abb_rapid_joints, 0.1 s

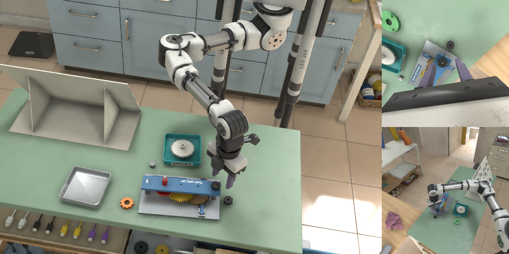R joints 55 93 -87 99 93 -93 82, 758 -49 976, 0 -1 -100, 61 80 0, 48. Torso joints 677. Base. Camera 1568 -28 2008, -69 -11 -72, -21 98 6
MoveAbsJ [54.7,93.3,-86.8,98.8,93.4,-92.9,81.5], vmax, fine, tool0;
g_MoveTo 48.1;
Set_torso [677.2];
Set_base [0.0,0.0,0.0];

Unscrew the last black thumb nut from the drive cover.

MoveAbsJ [55.1,95.0,-87.0,98.1,95.2,-92.6,105.5], vmax, fine, tool0;
Set_torso [671.6];
Set_base [0.0,-0.1,0.0];
